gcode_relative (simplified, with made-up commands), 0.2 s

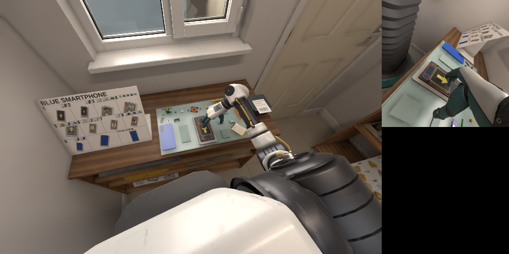R 410 -316 59, -1 0 -100, 17 99 0, 77, tips 15 -4 124, 21 99 126, 5 78 121, -10 40 66, -22 39 60. Base. Camera 64 -32 708, 49 -21 -85, -39 -92 0

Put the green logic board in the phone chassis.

G91 G1 X0.0 Y0.0 Z0.0 A0.0 B0.0 C0.0 S69.6
M100 (thumb) -0.1 -4.5 -0.9
M100 (index) -3.1 3.9 -1.9
M100 (middle) 1.6 -14.5 -31.6
